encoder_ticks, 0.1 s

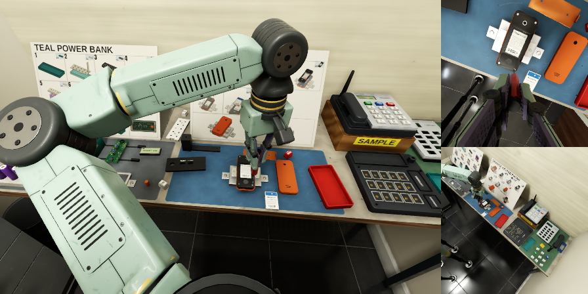R joints -56 104 66 124 65 101 85, 578 -58 947, 0 0 -100, 37 -93 0, 12. Torso joints 588. Base. Head 4 45. Camera 237 5 1320, 70 5 -71, 6 -100 0
1415,3231,2797,3453,2784,3203,3014,12,588,0,0,2048,2090,2562

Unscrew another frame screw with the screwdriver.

1414,3230,2799,3455,2786,3201,3013,0,588,0,0,2048,2089,2562
